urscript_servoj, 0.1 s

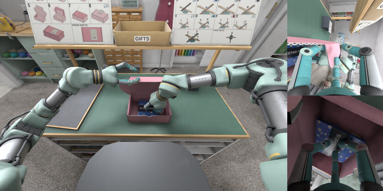R joints 95 29 -109 114 -128 68 83, 485 -47 45, 25 25 -94, -96 19 -21, 27, tips 0 -23 146, 16 9 143, -20 11 146. L joints 50 41 -39 115 -110 54 2, 532 49 236, 39 -89 -25, 54 0 84, 44, tips 0 28 146, 25 -16 147, -30 -12 148. Torso joints 254. Base. Head 0 46. Camera 102 3 546, 69 0 -72, 0 -100 0
servoj([1.6496, 0.5053, -1.9057, 1.9977, -2.2326, 1.1863, 1.4490]) # right
rq_move(207) # right
set_thumb([0.000, -0.023, 0.146]) # right
set_index([0.016, 0.009, 0.143]) # right
set_middle([-0.020, 0.011, 0.146]) # right
servoj([0.8661, 0.7117, -0.6767, 2.0141, -1.9238, 0.9393, 0.0415]) # left
rq_move(176) # left
set_thumb([0.000, 0.028, 0.146]) # left
set_index([0.025, -0.016, 0.147]) # left
set_middle([-0.030, -0.012, 0.148]) # left
set_torso([0.254])
set_base([0.000, 0.000, 0.0000])
set_head([0.0008, 0.8030])

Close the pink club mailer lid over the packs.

servoj([1.6256, 0.5090, -1.9187, 1.9916, -2.2464, 1.1764, 1.4539]) # right
rq_move(151) # right
set_index([0.058, 0.032, 0.149]) # right
set_middle([-0.019, 0.011, 0.146]) # right
servoj([0.7738, 0.7069, -0.6952, 2.0773, -2.1315, 0.7682, -0.0667]) # left
rq_move(165) # left
set_thumb([0.000, 0.029, 0.146]) # left
set_index([0.031, -0.015, 0.148]) # left
set_middle([-0.029, -0.023, 0.148]) # left
set_base([0.000, 0.000, -0.0003])
